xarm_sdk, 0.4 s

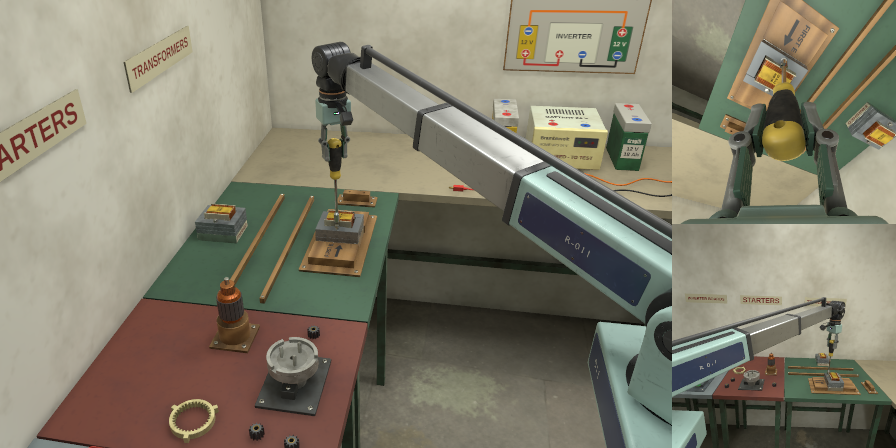R 679 -647 287, 0 0 -100, 84 54 0, 33. Base. Camera 388 666 890, 19 -84 -51, -98 -20 -3
arm.set_servo_cartesian([678.8, -646.9, 286.7, 179.8, -0.1, 123.0])
arm.set_gripper_position(288)
base.move(0.0, 0.0, 0.0)

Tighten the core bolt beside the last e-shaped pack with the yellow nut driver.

arm.set_servo_cartesian([678.8, -647.0, 279.1, 179.8, -0.1, 123.0])
arm.set_gripper_position(2)
base.move(0.1, 0.0, 0.0)
